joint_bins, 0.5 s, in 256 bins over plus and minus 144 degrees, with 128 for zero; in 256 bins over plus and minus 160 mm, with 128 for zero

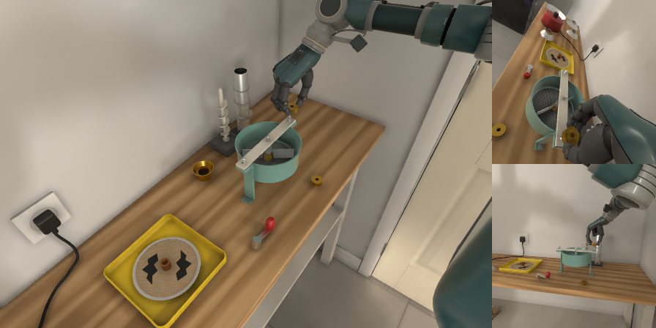R joints 38 56 -40 79 97 -72 -70, 528 -292 181, 1 -1 -100, 25 97 0, 22, tips 14 29 124, 24 66 125, 6 66 125, -10 42 56, -22 41 51. Torso joints 900. Base. Camera 122 220 640, 53 -46 -71, -69 -73 -4

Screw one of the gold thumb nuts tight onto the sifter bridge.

128 127 128 127 128 128 127 18 129 127 129 128 128 128 128 128 128 128 128 128 128 128 128 128 128 128 128
